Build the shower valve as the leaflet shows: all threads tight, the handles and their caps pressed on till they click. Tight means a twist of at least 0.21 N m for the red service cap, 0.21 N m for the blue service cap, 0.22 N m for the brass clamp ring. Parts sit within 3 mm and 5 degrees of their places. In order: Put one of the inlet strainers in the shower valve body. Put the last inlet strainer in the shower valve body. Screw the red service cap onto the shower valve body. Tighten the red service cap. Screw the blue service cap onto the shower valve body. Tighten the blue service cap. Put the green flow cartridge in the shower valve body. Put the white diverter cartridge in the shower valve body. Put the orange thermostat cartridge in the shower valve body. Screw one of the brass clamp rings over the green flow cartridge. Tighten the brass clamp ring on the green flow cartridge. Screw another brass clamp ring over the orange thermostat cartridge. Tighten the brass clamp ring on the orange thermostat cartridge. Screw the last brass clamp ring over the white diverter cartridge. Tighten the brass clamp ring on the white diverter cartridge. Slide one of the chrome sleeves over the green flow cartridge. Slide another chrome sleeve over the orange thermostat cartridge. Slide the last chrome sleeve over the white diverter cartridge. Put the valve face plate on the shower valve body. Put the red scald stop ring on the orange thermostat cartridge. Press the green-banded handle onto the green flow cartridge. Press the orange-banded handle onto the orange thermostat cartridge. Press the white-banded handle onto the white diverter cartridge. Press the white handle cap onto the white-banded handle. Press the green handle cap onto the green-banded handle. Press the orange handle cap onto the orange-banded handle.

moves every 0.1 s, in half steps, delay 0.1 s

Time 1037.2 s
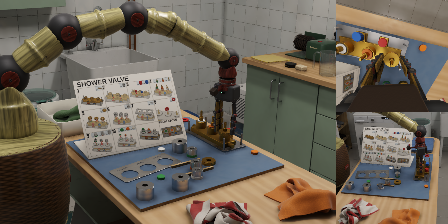C519 R557668689500600500568500427050e468554648

R496496498500604500500
R494496499500604500500
R494496499500602500500
R494496499502602499500
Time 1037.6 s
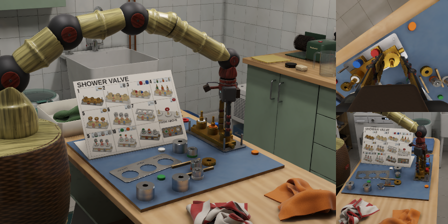C519 R557668689500600500499500400050e468554649

R496496501502604499500
R496496501502604499500
R496496501503604501500
R496496501503604501500
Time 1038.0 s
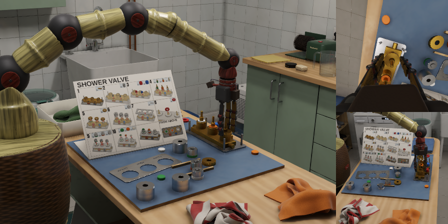C519 R557668689500600499431499428050e468554649

R497496502502604499500
R497496502502602499500
R497496502502590499500
R498496501502574499500
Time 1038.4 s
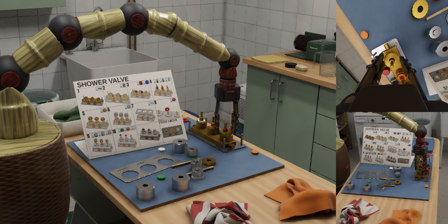C519 R557668689499600499400499495050e469554649

R498496501501552497500
R498496501501534497500
R498496501501524497500
R498496501501520497500
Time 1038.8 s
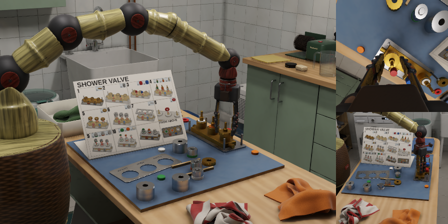C519 R557668689499600500407499536050e469554649

hold
hold
R498496501501500497500
hold
hold
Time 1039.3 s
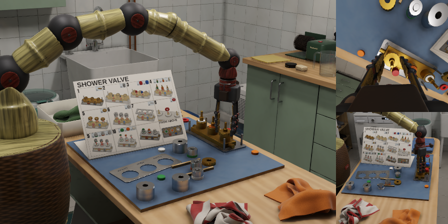C519 R556668689499600500411499545050e469554649

R498496501501508497500
R498496501501516497500
R498496501501520497500
R498496501499518498500
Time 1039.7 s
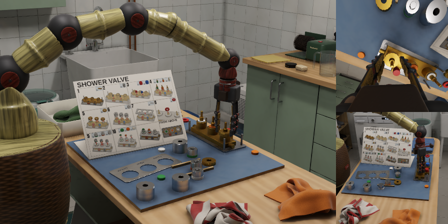C519 R556668689499600500414499552050e469554648

R498496501499510498500
hold
hold
R498496501502502499510
R498496501502506499508
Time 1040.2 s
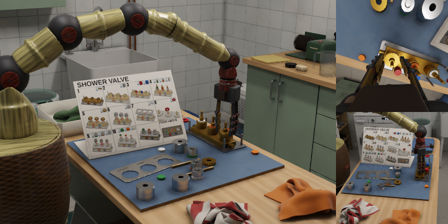C519 R556668689499600500418500558050e469554649

R498496501501506497500
R498496501501498497500
R499496498500460500500
R498496497500420500500
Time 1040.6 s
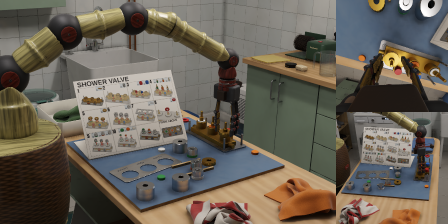C519 R557668689500600500420500560059e468554649

R498496497500398500500
R498496497500394500500
R498496497500394500500
R498496497500394500500
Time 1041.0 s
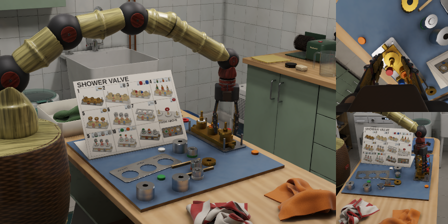C519 R557668689500600500400500498059e468554649

R499496498500394500500
R499496498498394501500
R498496497498394501500
R498496497500394500500
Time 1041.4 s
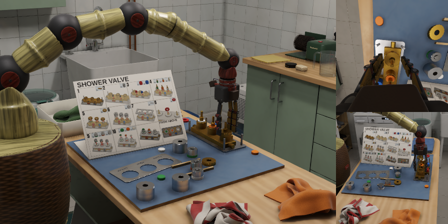C519 R557668689500600500430500428059e468554649

R498496497500394500500
R498496497500394500500
R499496498500394500500
R498496497500394500500
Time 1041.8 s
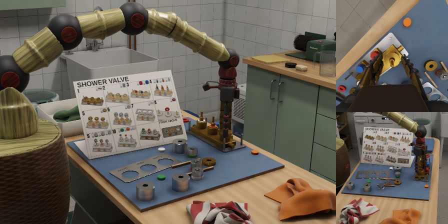C519 R557668689500600500500500400059e468554649

R498498497500394500500
R498496497500394500500
R499496498500394500500
R499496498500400500482
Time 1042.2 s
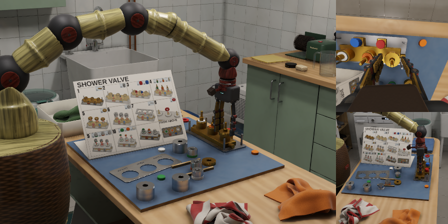C519 R557668689500600500570500429059e469554649

R496498498500434500500
R496496498499470498500
R499496498499490498500
R499496498
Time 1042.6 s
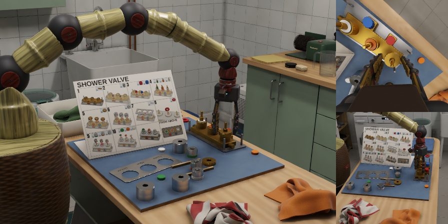C519 R557668689500600500596500471059e468554649

R498496497500520500500
R498496497502544499500
R498496497502556499500
R496496498500556500500
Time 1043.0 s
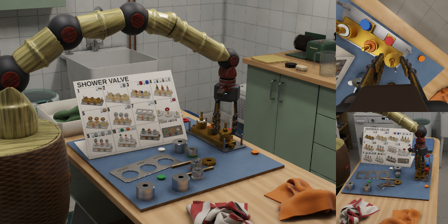C519 R557668689500600500591500459051e468554649

R496496498500556500500
R496496498500554500500
R496496498500534500500
hold
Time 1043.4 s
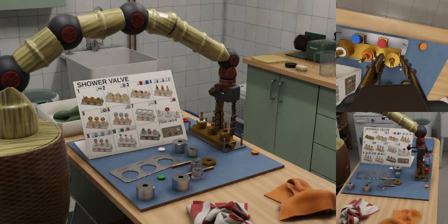C519 R557668689500600500567500426051e468554649

R496496498500502500500
hold
hold
R496496498502522499500
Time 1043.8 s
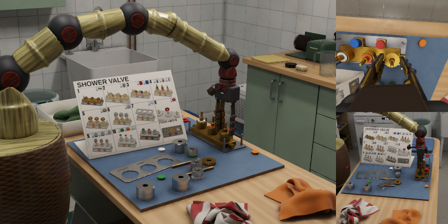C519 R557668689500600499563499422051e468554649

R496496498502546499500
R496496498501556502500
R496496498501556502500
R496496498501558502500
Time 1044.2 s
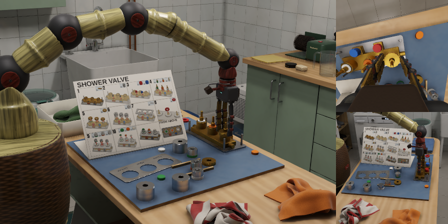C519 R557668689500600499536499407051e468554649

R496496498502556499500
R496496498500486500500
hold
R499496498
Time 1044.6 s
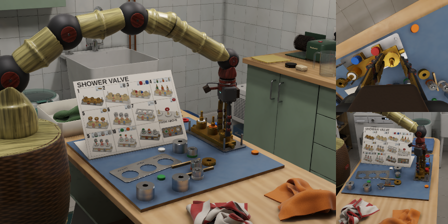C519 R557668689500600500525500403051e468554649

hold
hold
R499496498500510500500
R499496498500520500500
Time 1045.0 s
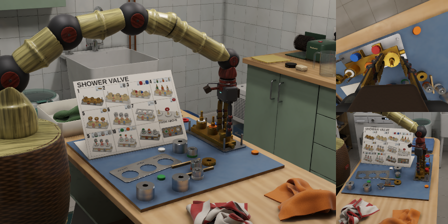C519 R557668689500600500526500404050e468554649

R499496498500528500500
R499496498502528499500
R499496498501518497500
hold
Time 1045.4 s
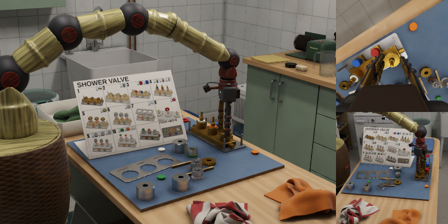C519 R557668689500600500510500400051e469554649

R499496498500504500500
hold
hold
R499496498500508500500
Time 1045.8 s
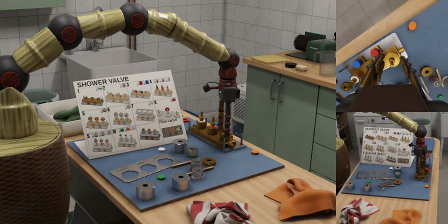C519 R557668689500600500508500400051e469554649

R499496498500512500500
R499496498502510499500
hold
hold
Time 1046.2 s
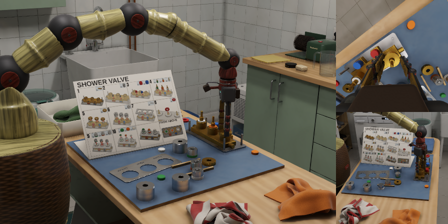C519 R557668689500600500504500400051e469554649

R498496497500502500510
R496496498500502500508
hold
hold
R498496497
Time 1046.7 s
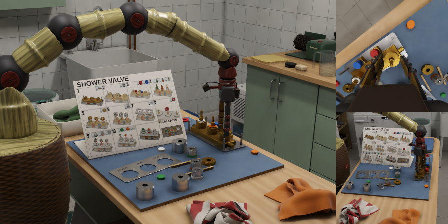C519 R557668689500600500503500400056e468554649

hold
R499492498
R498476497500494500500
R497454495500480500509
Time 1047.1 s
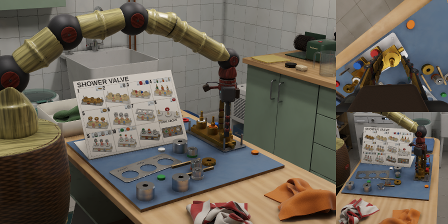C519 R557668689500600499503499400059e468554649

R491428484500450500500
R484416470500422500500
R475422447500406500500
R466440426500402500500
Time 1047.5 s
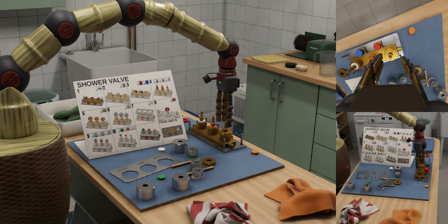C519 R555655686500600500535500406059e465544646

R459462412498400501500
R457480406498400501500
R456502404498400501500
R458518407498400501500
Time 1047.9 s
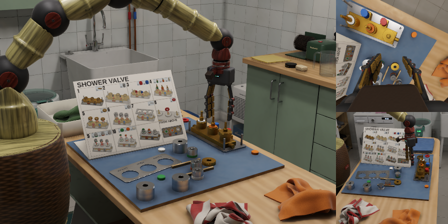C519 R548647670501600500589499454068e458529636

R461540418497400502500
R467560431497400502500
R477578453498402501500
R487582470498408501500
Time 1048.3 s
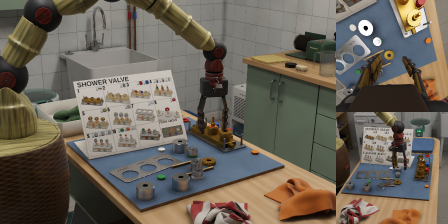C519 R540655652500600500597500525068e455526628

R490570485497432499500
R494550495499458498500
R497522499501480497500
hold
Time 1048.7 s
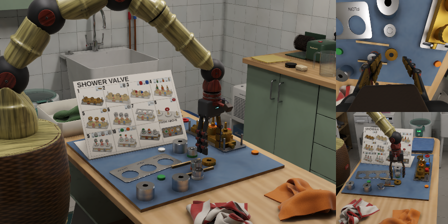C519 R539670648500600500572500569068e459532628

R497494499500500500500
hold
hold
hold
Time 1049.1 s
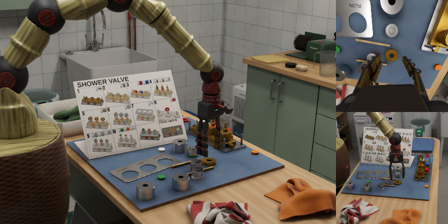C519 R538671648500600500570500571068e460533628

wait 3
R497496499
hold
R498496501
hold
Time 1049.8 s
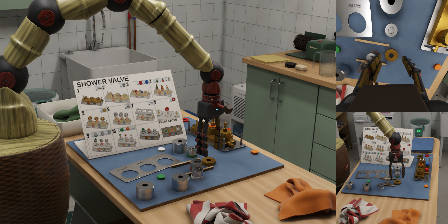C519 R538671648500600500571500571068e460533628

R497496499500522500500
R494498499500562500500
R494498499502592499500
R497500499502602499500
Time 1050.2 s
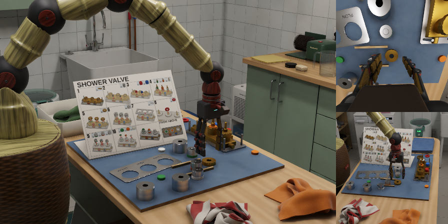C519 R538671649500600500588500548068e460533628

R497500499500602500500
R497502499500602500500
R497500499500602500500
R497498499502602499500
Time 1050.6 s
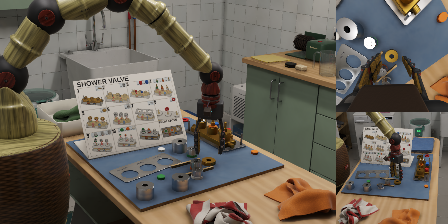C519 R538672649500600500597500475068e460533628

R497498499502602499500
R497500499500602500500
R497502499501602502500
R499500498502602499500
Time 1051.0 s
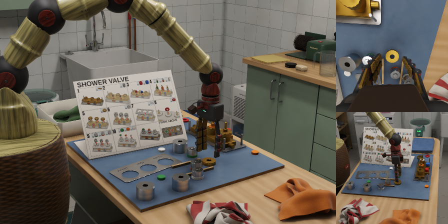C519 R538672649500600500554500416068e460533628

R499500498502602499500
R497498499500602500500
R497498499500580500500
R498498501500540500500
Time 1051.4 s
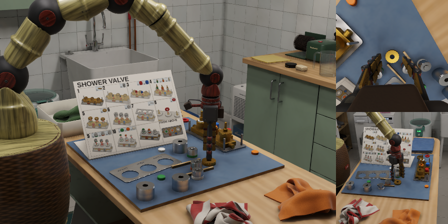C519 R538673649500600500484500401068e460534628

R497498499
hold
R499496498502500499500
hold
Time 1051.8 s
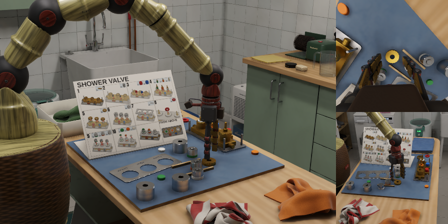C519 R538673649500600500474500403068e460534628

hold
R497498499500510500500
R497500499500520500500
R497502499500524500500
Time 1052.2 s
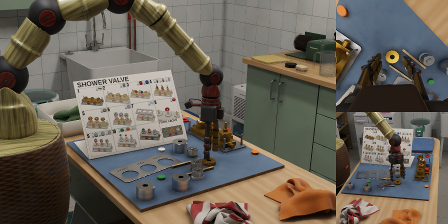C519 R538673649500600500469500405068e460534628

R497504499500522500500
R497520499500514500500
R497534499
R497534499
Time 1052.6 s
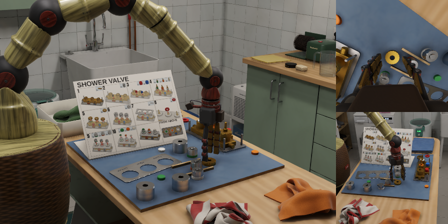C519 R538677649500600500457500410068e461535628

R499516498
R497504499
R496498498
hold
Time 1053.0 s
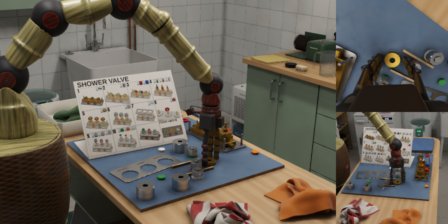C519 R538681649500600500457500409068e463538629

R497496499500500500473
hold
hold
hold
hold
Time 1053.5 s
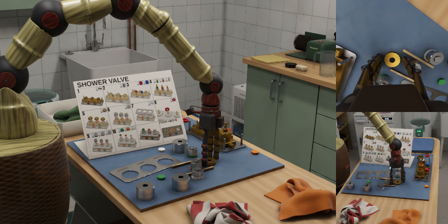C519 R538681649500600500457500409068e463538629

hold
hold
hold
hold
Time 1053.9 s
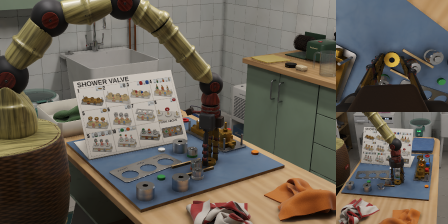C519 R538681648500600500457500409051e463538629

hold
hold
hold
R497478499500490500500
